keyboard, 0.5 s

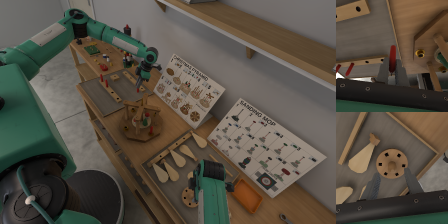R 212 689 177, 2 100 -4, -6 -4 -100, 50. L -96 632 754, -33 94 -12, 32 0 -95, 13. Base. Camera 773, 11 74 66, 99 -14 0

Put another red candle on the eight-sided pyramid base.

L> d87 f6 s75 q5 x13
